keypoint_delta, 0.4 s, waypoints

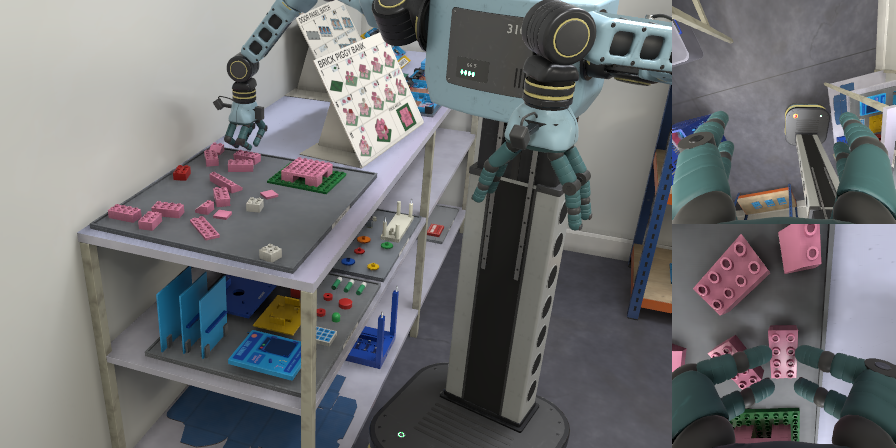R -220 689 1773, 0 100 0, 41 0 91, 19, tips 19 -18 109, 19 17 109, -19 17 109, -19 -17 109. L 265 399 860, 0 100 0, -81 0 58, 112, tips 19 66 131, 19 -66 131, -19 -66 131, -19 66 131. Base. Camera 728, 1 45 89, 100 -2 0

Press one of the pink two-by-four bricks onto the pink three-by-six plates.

R500518499501500500500500500t500500500i500500500m500500500r500500500 L500500500 B500500500
